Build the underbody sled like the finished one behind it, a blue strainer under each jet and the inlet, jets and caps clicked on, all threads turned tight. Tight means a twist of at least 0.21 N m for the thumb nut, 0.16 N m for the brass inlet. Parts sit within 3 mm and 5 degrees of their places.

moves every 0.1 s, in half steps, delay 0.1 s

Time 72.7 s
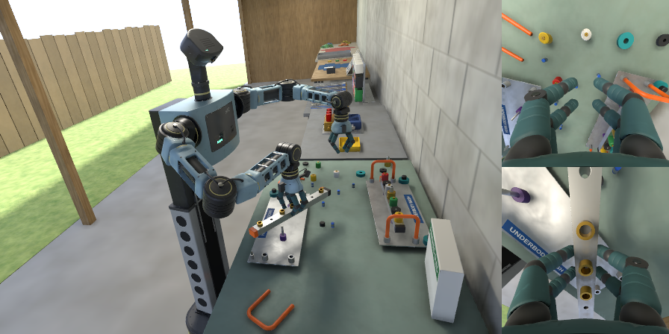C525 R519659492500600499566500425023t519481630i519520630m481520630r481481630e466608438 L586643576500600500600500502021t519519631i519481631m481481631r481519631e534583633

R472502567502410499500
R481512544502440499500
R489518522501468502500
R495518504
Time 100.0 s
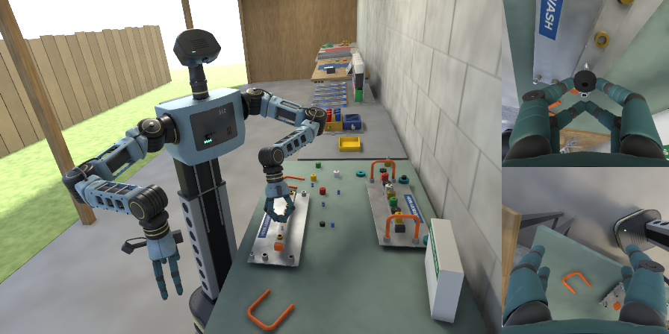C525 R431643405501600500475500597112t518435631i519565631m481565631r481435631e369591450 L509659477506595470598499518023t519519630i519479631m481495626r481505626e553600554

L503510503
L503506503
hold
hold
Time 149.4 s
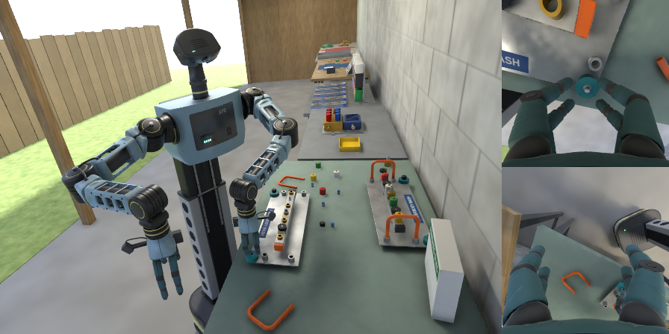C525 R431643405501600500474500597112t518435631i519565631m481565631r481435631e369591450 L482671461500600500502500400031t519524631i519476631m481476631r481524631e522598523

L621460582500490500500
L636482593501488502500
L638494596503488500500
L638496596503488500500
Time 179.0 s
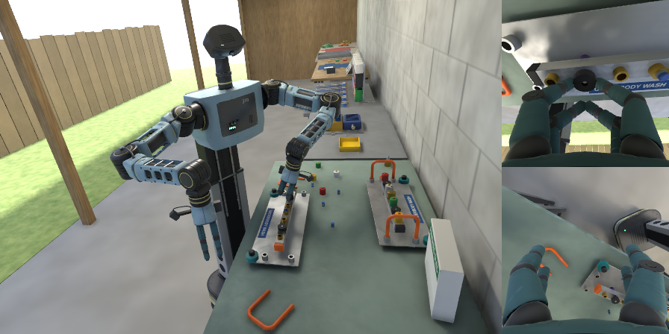C525 R453643435501600500474500597112t518435631i519565631m481565631r481435631e391591480 L517667531473595514455500411023t519519630i519479631m481495626r481505626e575594583

L510502512500640500500
L513500510500642500500e467482447
L515500506500642500500e469480453
L515500503502642499500e471478459
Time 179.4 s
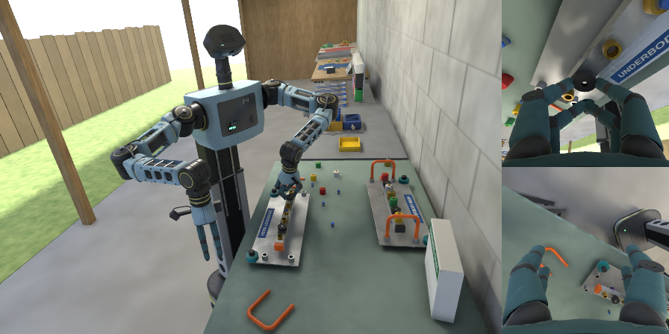C525 R453643435501600500474500597112t518435631i519565631m481565631r481435631e391591480 L520667534492595529404500473023t519518630i519479631m481495626r481505626e570593574

L516502500502640499500e478474466
L515500496502640499500
L512500493500640500500
L510500490500642500500
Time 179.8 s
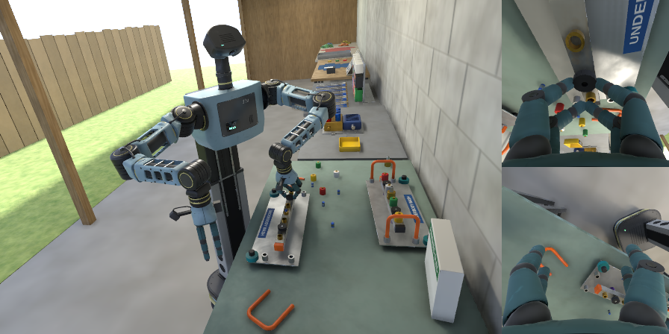C525 R453643435501600500474500597112t518435631i519565631m481565631r481435631e391591480 L523667533517595525415501553023t519519630i519479631m481495626r481505626e566588568

L508502488502642499500
L504500486502640499500
L501500486502640499500
L497500484500640500500
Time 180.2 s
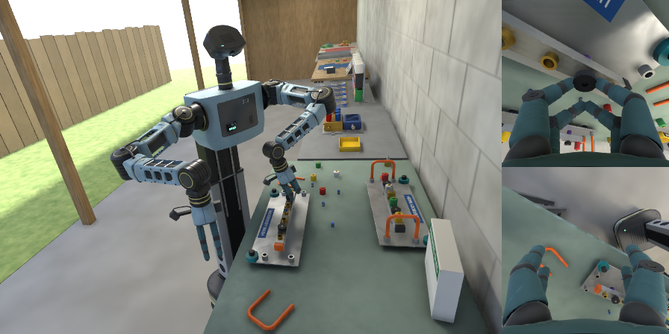C525 R453643435501600500474500597112t518435631i519565631m481565631r481435631e391591480 L525667530531595505483501598023t519519630i519479630m481495626r481505626e566583567

L496500485500638500500
L493500488500620500500
L494502492500594500500t500486496i500525489m500511495r500490495
L495502497500558500500t500495499i500509497m500504498r500496498
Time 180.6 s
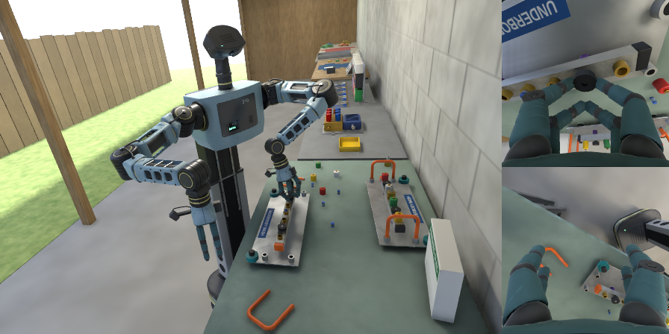C525 R453643435501600500474500597112t518435631i519565631m481565631r481435631e391591480 L525667527525595481559500581023t519519630i519480630m481495626r481505626e568576570

Lt500501500i500499500m500499500r500501500
Lt500503500i500497500m500497500r500503500
L500500503500496500500t500504500i500495500m500495500r500505500
L499498506499474498500t500508500i500491500m500485503r500515503
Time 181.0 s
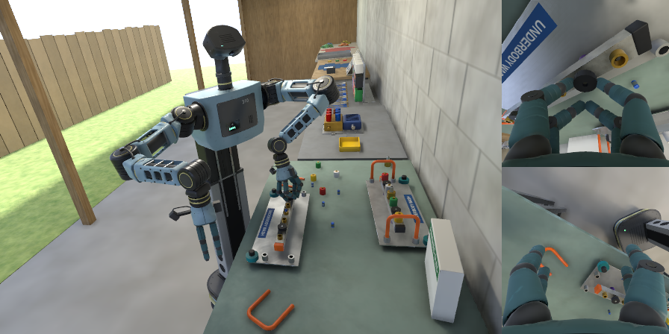C525 R453643435501600500474500597112t518435631i519565631m481565631r481435631e391591480 L524668526519595476578500563028t519521631i519477631m481493627r481508627e569574571

L499498508499446498500t500506500i500494500m500484503r500516503
L500498513500408500500t500503500i500498500m500486503r500514503
L504498515500380500500m500491502r500509502
L504498517500364500500
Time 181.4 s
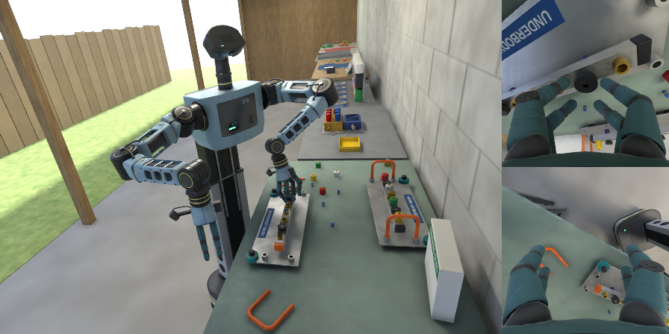C525 R453643435501600500474500597112t518435631i519565631m481565631r481435631e391591480 L524667527525595482558500582041t519528631i519471631m481478630r481522629e568577569

L502500519500360500500m500497501r500503501
L498500520500358500500
L497500518500358500500
L493500516499358498500m500499500
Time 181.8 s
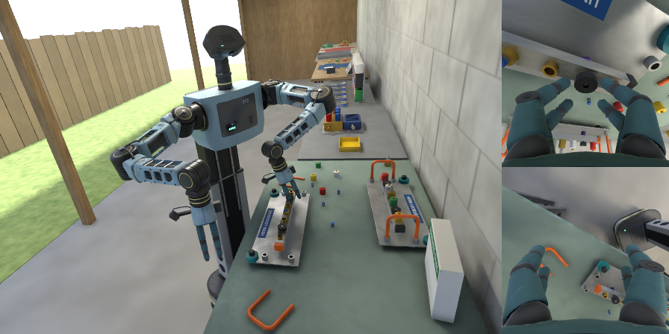C525 R453643435501600500474500597112t518435631i519565631m481565631r481435631e391591480 L525667530530595506479500598040t519528631i519472631m481473631r481527631e565584567

L489500514499358498500
L487500513499358498500
L486500509500356500500
L487498506498358501500
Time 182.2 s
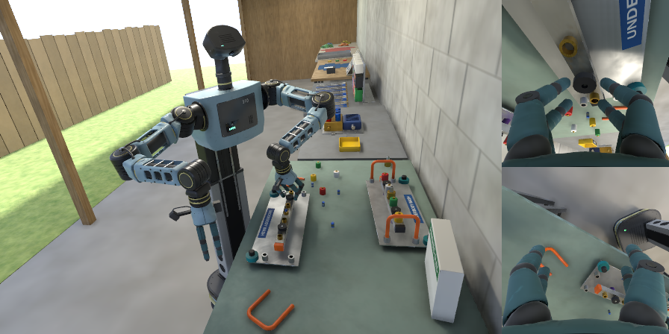C525 R453643435501600500474500597112t518435631i519565631m481565631r481435631e391591480 L523667533515595527413500549040t519528631i519472631m481472631r481528631e566589568

L484500503498358501500
L484500500500358500500
L486500496500356500500e530510550
L489498493500356500500
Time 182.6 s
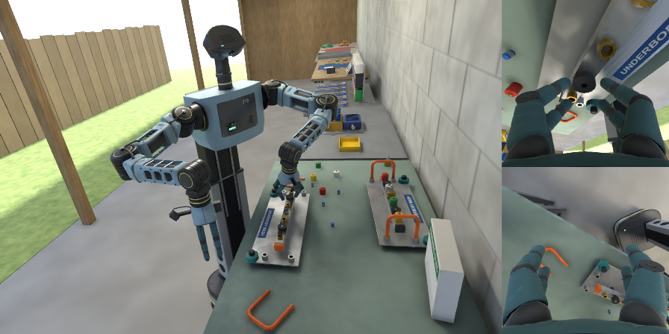C525 R453643435501600500474500597112t518435631i519565631m481565631r481435631e391591480 L519668533490595528406500466040t519528631i519472631m481472631r481528631e571594575

L491498489500358500500
L494500489498358501500
L496500488498358501500
L498498488498358501500
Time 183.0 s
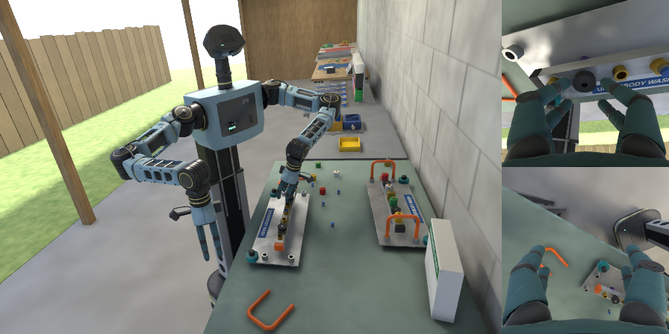C525 R453643435501600500474500597112t518435631i519565631m481565631r481435631e391591480 L517668530472595511464500407040t519528631i519472631m481472631r481528631e576595585

L501498489500358503500
L504498489500356503500
L508500488500356503500
L511500491500356500500e496526511
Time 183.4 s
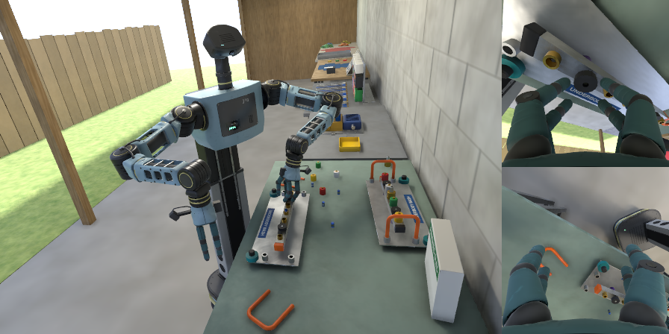C525 R453643435501600500474500597112t518435631i519565631m481565631r481435631e391591480 L517667527473595485547499412040t519528631i519472631m481472631r481528631e579597593

L513500494500360500500e490532500
L510498497498378501500e488528492
L510498500498402501500t500495500i500505500m500506500r500494500e486528489
L506500501498440501500t500489500i500511500m500512500r500488500
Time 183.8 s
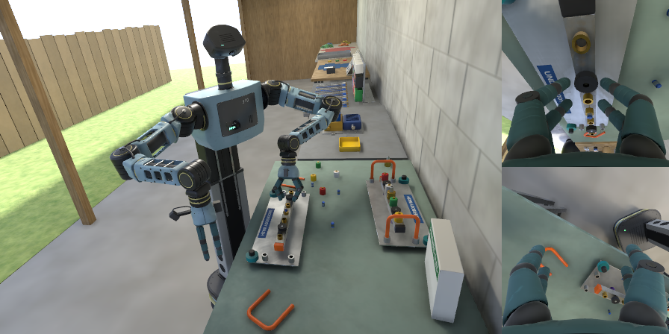C525 R453643435501600500474500597112t518435631i519565631m481565631r481435631e391591480 L520667525493595470597500474040t519528631i519472631m481472631r481528631e578602595

L504500502500470500500t500489500i500511500m500512500r500488500
Lt500498500i500505500m500504500r500499500
Lt500496498i500506498m500505498r500495498
Lt500488495i500518493m500515493r500485493
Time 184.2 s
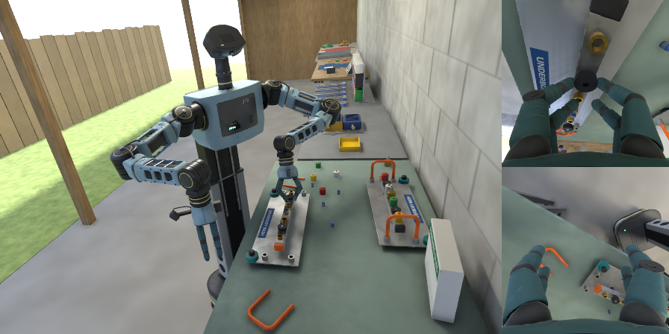C525 R453643435501600500474500597112t518435631i519565631m481565631r481435631e391591480 L521667525500595469600500501027t519522632i519479631m481483631r481517631e577604593

Lt500481492i500527487m500525487r500474487
Lm500520489r500480489
L498498504500504500500t500479492i500529487m500515492r500485492
L495498504500526500500
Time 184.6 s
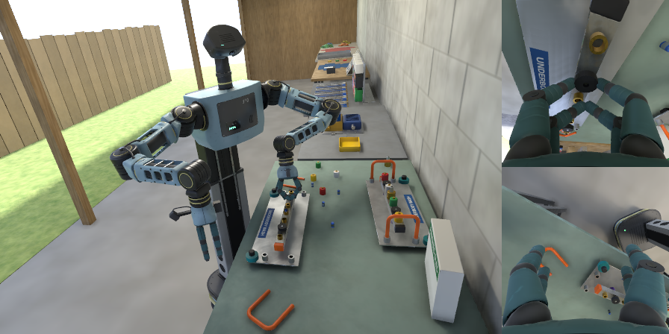C525 R453643435501600500474500597112t518435631i519565631m481565631r481435631e391591480 L521668525500595469600500501024t519521630i519481630m481495626r481505625e576604593

L492500506500554500500
L488500507500592500500
L486500509500618500500e515464506
L486500511500636500500e513456494
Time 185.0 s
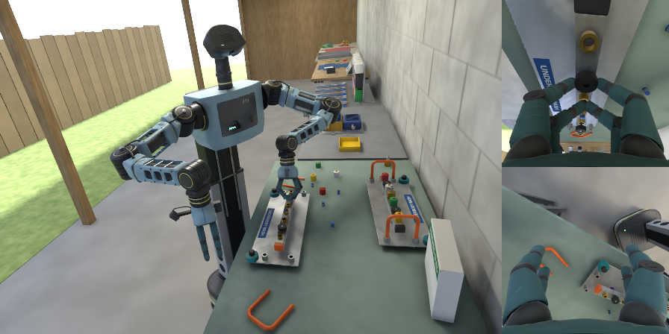C525 R453643435501600500474500597112t518435631i519565631m481565631r481435631e391591480 L520668525492595470597500474023t519521630i519481630m481495626r481505626e578602595

L489500514498640501500
L491500518498642501500
L494500518498644501500
L497500518500644500500
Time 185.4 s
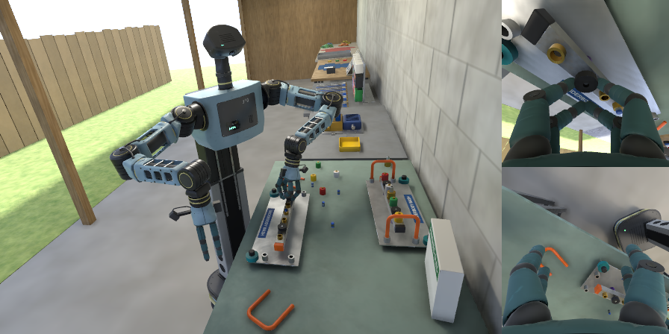C525 R453643435501600500474500597112t518435631i519565631m481565631r481435631e391591480 L517668527473595486547500412023t519520630i519481630m481495626r481505626e579596593

L500500518500644500500
L504500517500644500500
L507500518498644501500
L510500515498644501500
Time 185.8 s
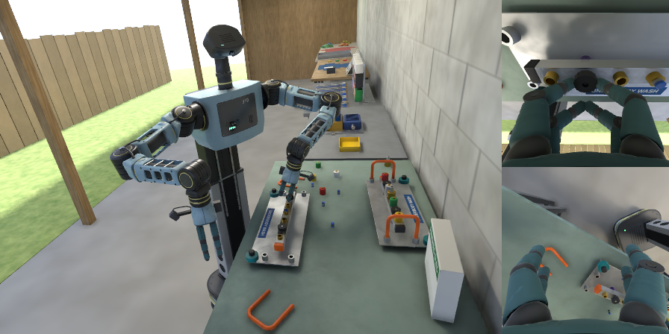C525 R453643435501600500474500597112t518435631i519565631m481565631r481435631e391591480 L517668531472595511464500407023t519520630i519480631m481495626r481505626e576594584

L513500513498644501500i500530485
L515500509500644500500
L515500506499644498500
L514500501499644498500e469474453
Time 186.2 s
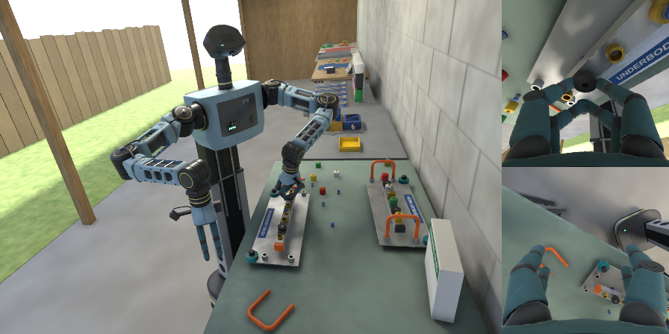C525 R453643435501600500474500597112t518435631i519565631m481565631r481435631e391591480 L520668533489595529406500466023t519519630i519480631m481495626r481505626e571593575

L514500499499644498500
L513500494500646500500
L512500493500646500500
L510500490500644500500
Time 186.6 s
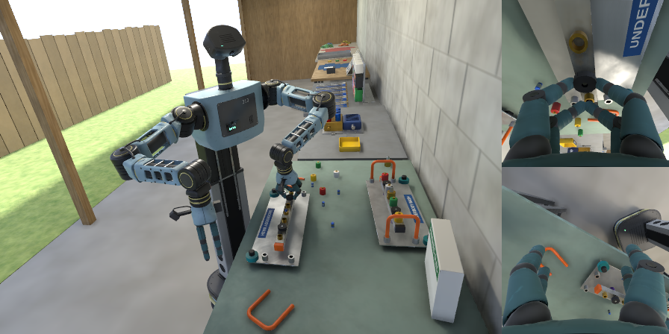C525 R453643435501600500474500597112t518435631i519565631m481565631r481435631e391591480 L523668533515595527413501548023t519519630i519479631m481495626r481505626e566588568

L507500486500644500500
L503500485500644500500
L500500484500646500500
L496500485498644501500
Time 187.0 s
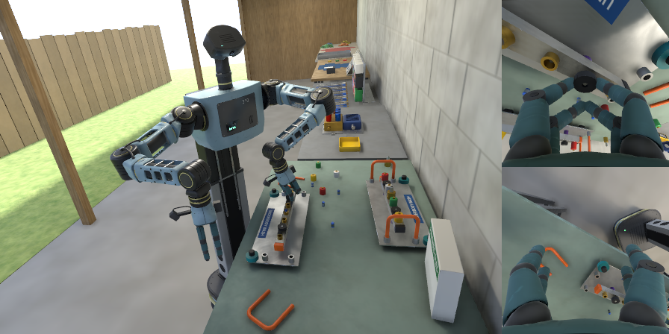C525 R453643435501600500474500597112t518435631i519565631m481565631r481435631e391591480 L525668530531595507479500598023t519519630i519480631m481495626r481505626e565583566

L491500486498642501500
L490500490500622500500
L489500493500598500500t500486495i500524490m500511494r500489494
L492500496500560500500t500495498i500508497m500504498r500496498
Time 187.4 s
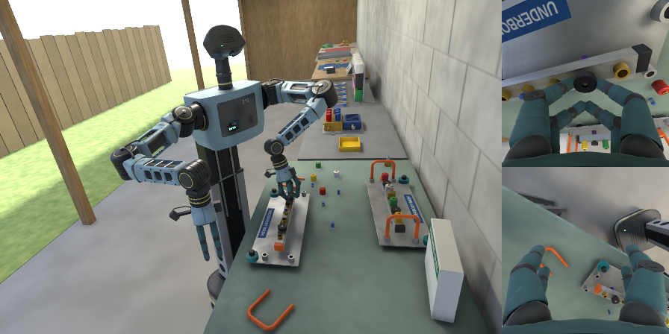C525 R453643435501600500474500597112t518435631i519565631m481565631r481435631e391591480 L525668527526595482558500581023t519519630i519480631m481495626r481505626e568577569

Lt500501500i500499500m500499500r500501500
Lt500502500i500496500m500497500r500503500
L498498504498498501500t500504500i500495500m500495500r500505500
L501498504498476501500t500508500i500492500m500485503r500515503
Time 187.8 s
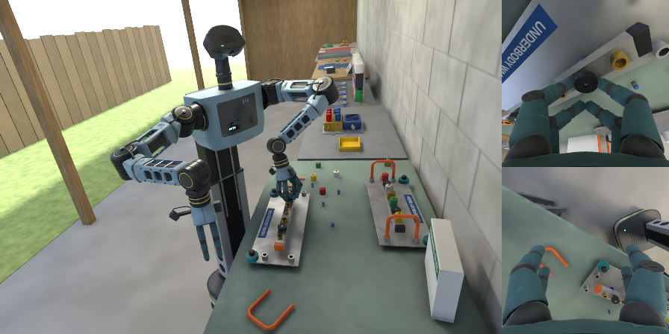C525 R453643435501600500474500597112t518435631i519565631m481565631r481435631e391591480 L524668526520595476577500563028t519522630i519478631m481493626r481507626e569574571

L504498507500446500500t500508500i500495500m500484504r500516504
L506498511500408500500t500503500m500486503r500514503
L507498515500380500500t500499500m500491502r500509502
L504498517500364500500
